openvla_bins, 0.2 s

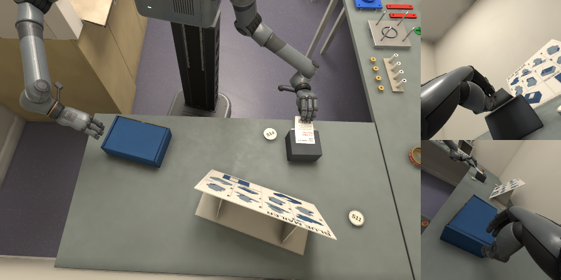R -447 -45 998, 20 41 89, 91 26 -32, 30, tips 17 24 123, 26 69 124, 6 70 125, -15 71 121. L 383 -89 1052, -4 100 -8, 1 8 100, 0, tips 17 -42 123, 24 -55 124, 6 -55 125, -13 -54 120. Base. Camera 1020, -1 -41 -91

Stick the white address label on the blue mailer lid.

128 128 128 128 128 128 79 128 128 128 128 128 128 128 128 128 128 128 128 128 116 121 128 128 128 0 128 128 128 128 129 128 128 128 128 128 128 128 128 128 128
